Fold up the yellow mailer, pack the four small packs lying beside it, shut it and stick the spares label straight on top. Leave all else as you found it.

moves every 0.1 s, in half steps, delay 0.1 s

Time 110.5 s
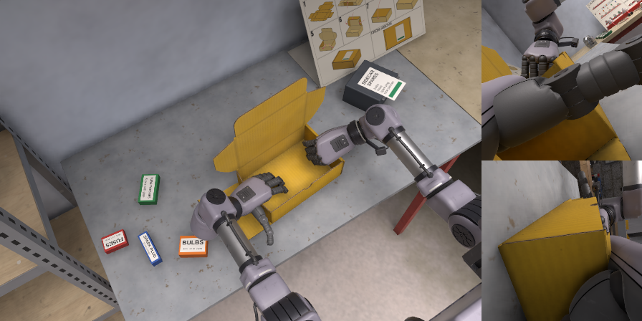C559 R528752402446575538431486429029t516491624i520540616m505531604r490530602l471551607e606708331 L499758371537588530432548445081t618507527i524409626m505412624r486416622l463408608e507703283

Lm500503501
L510524489m500502503
Lm500503503
Lm500504503
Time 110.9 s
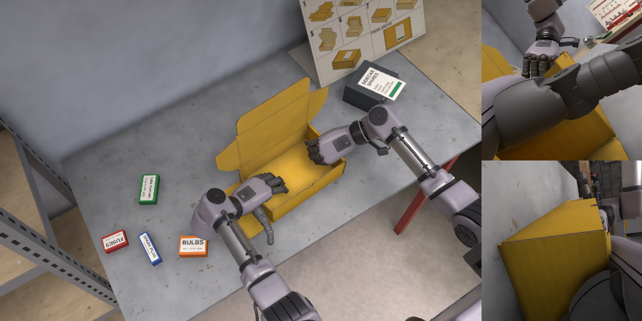C559 R528752402445574539431486429029t516491624i520540616m505530604r490530602l471551607e607708331 L499758371538587530432548445081t618507527i524409626m505413624r486416622l463408608e507703283

Lm500503503
Ri500501499m500502499r500501499 Lm500502503
Ri500499498m500500497r500498496 Lm500501502
Ri500498498 Lm500500501
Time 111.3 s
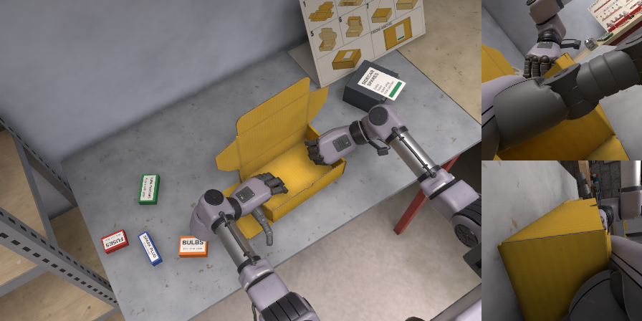C559 R529752402445574539431486429030t516491624i520540615m505532604r490530602l471551607e607708331 L499758371539587531433550446081t618507527i524409626m505413626r486416622l463408608e506703283

Ri500497497m500499498 Lm500499500
Rr500498496 Lm500498499
Ri500499497m500500498 Lm500498498
Ri500499497
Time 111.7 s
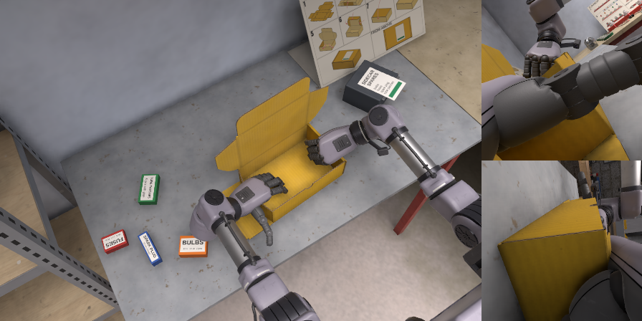C559 R529752402445574539431486429028t516491624i520537611m505532602r490531600l471551607e607708331 L499758371538587530432549445082t618507527i524409626m505411625r486416622l463408608e507703283

Lm500500499
Lm500501500
Lm500501501
Lm500501501
Lm500501501
Lm500502501
Ri500499497m500502498r500502499 Lm500503502
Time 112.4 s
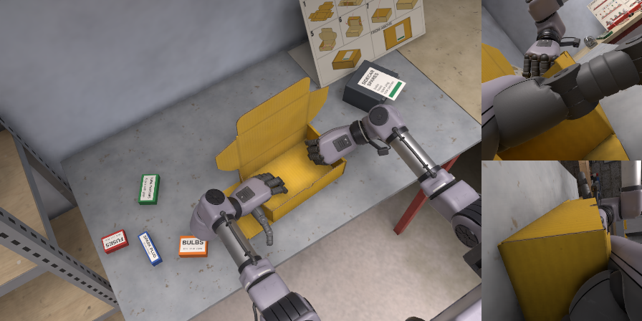C559 R529752402445574539431486429028t516491624i520536609m505532601r490531600l471551607e607708331 L499758371538588530432548445082t618507527i524409626m505411625r486416622l463408608e507703283

Ri500498496m500497494r500496493
hold
Ri500498496m500496496r500495495 Lm500503501
Lm500503500
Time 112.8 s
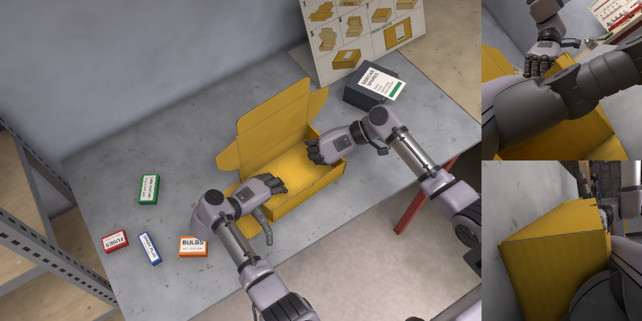C559 R528752402445574539431486429027t516491624i520534605m505532599r490531598l471551607e607708331 L499758371538587531432549445081t618507527i524409626m505412626r486416622l463408608e506703283

Ri500498496 Lm500503499
Rt500501500i500499496
Lm500502499
hold
Ri500499496 Lm500503499
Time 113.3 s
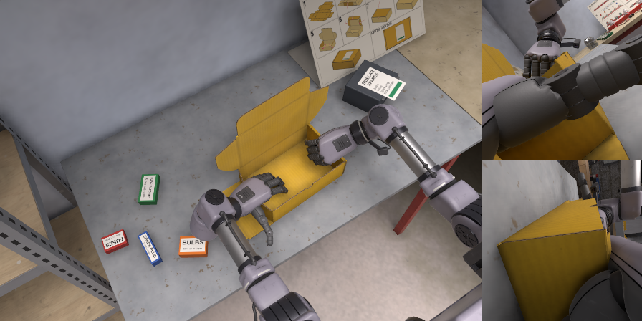C559 R528752402445574539431486429025t516492624i520532598m505532599r490530598l471551607e607708331 L499758371538587530432548445081t618507527i524409626m505412624r486416622l463408608e507703283

Ri500498496
Ri500498495 Lm500503500
Ri500497494 Lm500503501
Ri500496494 Lm500503502
R516514500i500496493 Lm500503503
R516520500
R518526500
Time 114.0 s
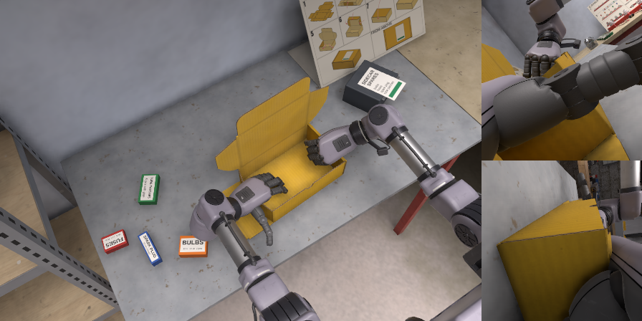C559 R528752402445574538431485429025t516492624i520532596m505531598r490530597l471551607e607708332 L499758371538587531432549445081t618507527i524409626m505412626r486416622l463408608e507703283

R518530500 Lm500501501
R518536500
R518538500i500498495 Lm500499500
Ri500497494 Lm500499499
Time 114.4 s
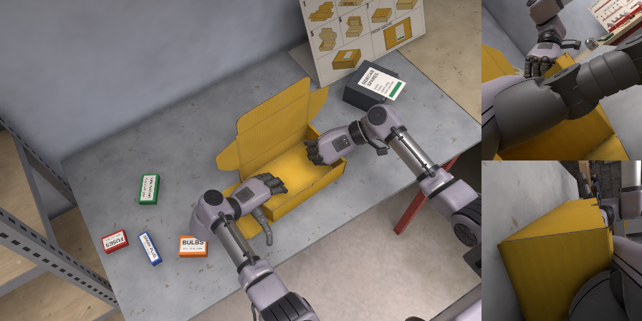C559 R528752402446575538431486429025t515492624i520532595m505531598r490530597l471551607e606708332 L499758371539587531433550445081t618507527i524409626m505412626r486416622l463408608e506703283

R518538498 Lm500499498
Ri500497495 Lm500499498
R518538498 Lm500500499
Ri500497495 Lm500500501
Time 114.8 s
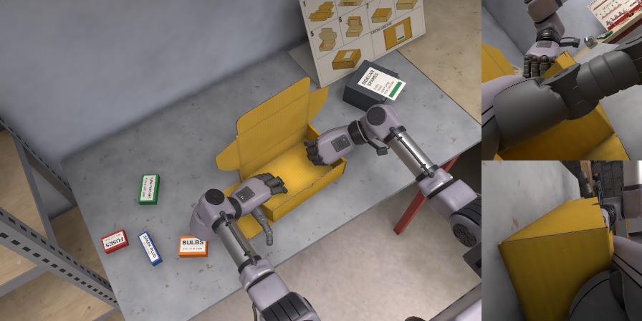C559 R528752402447575539431487429025t515492624i520533594m505532598r490530597l471551607e606708331 L499758371537588530432548445082t618507527i524409626m505411624r486416622l463408608e507703283

R508502497500500500500 Lm500501501
Lm500501501
Lm500502501
R506504501 Lm500503502
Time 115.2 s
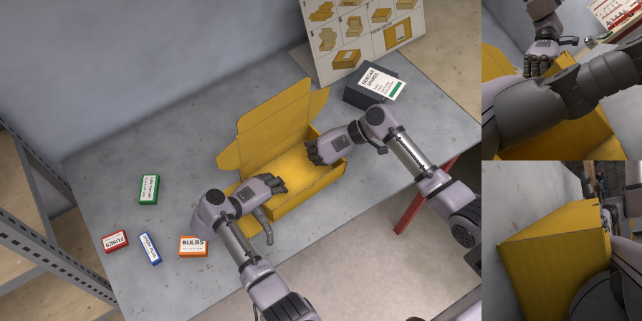C559 R529752402448576538431488429026t516491624i520533594m505531598r490529597l471551607e605708331 L499758371538587530432548445082t618507527i524409626m505411625r486416622l463408608e507703283

hold
Lm500503501
R506510501 Lm500504501
R506516501 Lm500504500
R506522499i500498496 Lm500504499
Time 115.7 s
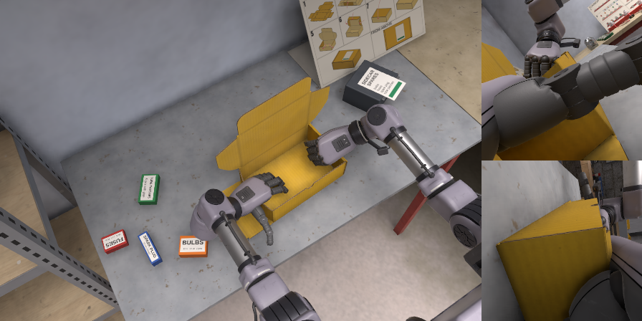C559 R529752402447576538431487429025t516491624i520533593m505531597r490529596l471551607e606708331 L499758371539587530433549445081t618507527i524409626m505412626r486416622l463408608e506703283

R508530499 L512526489
R508536499 Lm500503499
R508542499 Lm500503499
R508542497i500497496
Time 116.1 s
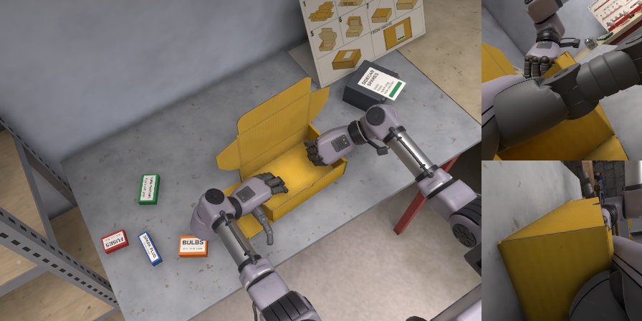C559 R529753402448576539430488429026t514492624i520533592m505531597r490529596l471551607e605708331 L499758371538587530432549445081t618507527i524409626m505412625r486416622l463408608e506703283

hold
Lm500503500
R506540497 Lm500503501
Rt502496499 L512522487m500503502
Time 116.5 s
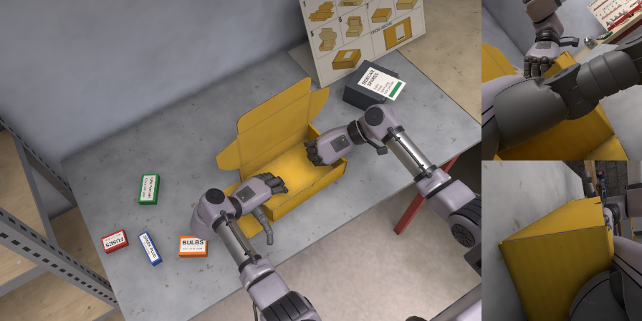C559 R529753402449577538430489429026t513492624i520534592m505531598r490529596l471551607e605708331 L499758371538587530432549445081t618507527i524409626m505412624r486416622l463408608e506703283

Rt501487495
Rt500484494 Lm500503502
Rt500486494i500497496
Rt499489494 L512524489m500502501
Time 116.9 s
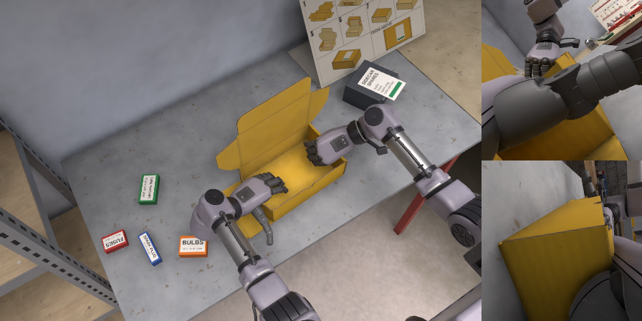C559 R529753402450577538430489430040t514478619i520534592m505531597r490529596l471551607e604708331 L499758371539587531433550445081t618507527i524409626m505413626r486416622l463408608e506703283

Rt499492495 Lm500501501
Rt499493495 Lm500499500
Rt499495496i500497495 Lm500499499
Lm500498499
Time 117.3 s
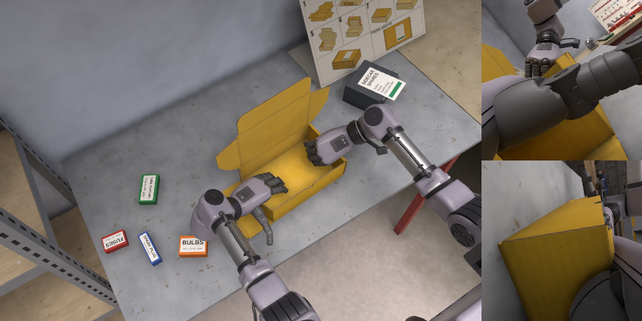C559 R529753402450578538430489430050t513467612i520534592m505531597r490529596l471551607e604707331 L499758371539587531433549445081t618507527i524409626m505412626r486416622l463408608e506703283

Lm500498499
Lm500499499
Lm500501500
hold
Lm500501501
R506540497 Lm500501501
hold
R506542497 Lm500502501
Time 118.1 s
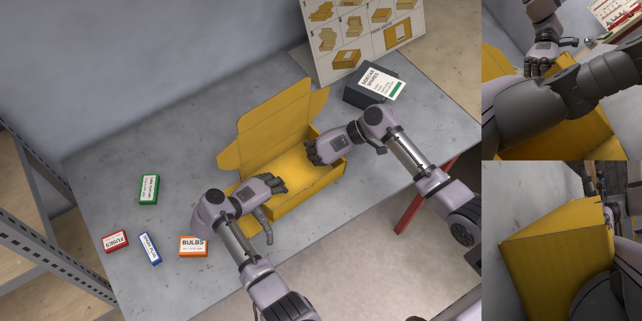C559 R529753402450578538430489430052t513466611i520534591m505531597r490529596l471551607e604707331 L499758371538587530432549445081t618507527i524409626m505411625r486416622l463408608e506703283

R506544497
Lm500502501
hold
Lm500502501
hold
Lm500502500
hold
Rt499500500 Lm500502499
R508536497 Lm500501499
R508528497
R508518497
